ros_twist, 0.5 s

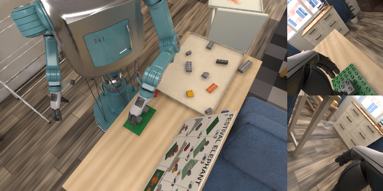R 90 -347 695, 0 0 -100, 77 -64 0, 96, tips 15 -12 123, 21 106 124, 4 106 125. L 401 -27 843, 0 -2 -100, -48 88 -2, 44, tips 15 -17 124, 24 -76 125, 7 -75 125. Base. Camera 754 -171 1658, -46 24 -86, 50 87 -3

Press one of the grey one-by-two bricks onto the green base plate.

right_twist: {linear: {x: 0.000, y: 0.000, z: 0.000}, angular: {x: 0.00, y: 0.00, z: 0.00}}
right_gripper: {position: 0.096}
right_thumb: {thumb_x: 0.000, thumb_y: 0.000, thumb_z: 0.000}
right_index: {index_x: 0.000, index_y: 0.000, index_z: 0.000}
right_middle: {middle_x: 0.000, middle_y: 0.000, middle_z: 0.000}
left_twist: {linear: {x: 0.000, y: 0.000, z: 0.015}, angular: {x: 0.00, y: 0.00, z: 0.00}}
left_gripper: {position: 0.049}
left_thumb: {thumb_x: 0.000, thumb_y: 0.013, thumb_z: 0.002}
left_index: {index_x: -0.002, index_y: -0.018, index_z: 0.004}
left_middle: {middle_x: -0.002, middle_y: 0.018, middle_z: -0.006}
cmd_vel: {linear: {x: 0.000, y: 0.000}, angular: {z: 0.000}}
